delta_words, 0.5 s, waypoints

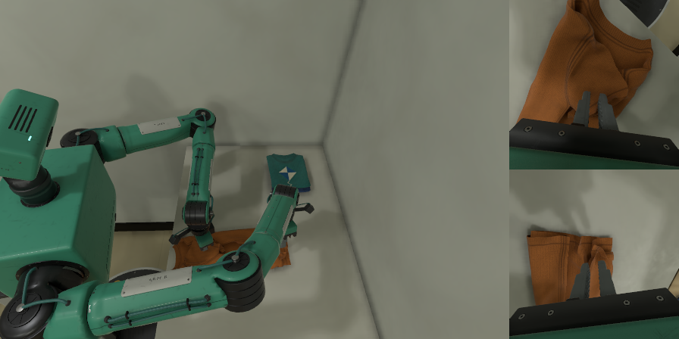R 129 940 520, 2 97 -24, 38 -23 -90, 14. L -151 967 517, 0 100 1, -48 -1 88, 13. Base. Camera 1018, 3 73 68, 100 -4 0

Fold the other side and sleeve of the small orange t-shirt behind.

R right 0 L right 25 down 15 near 7 ccw 8 B500500500
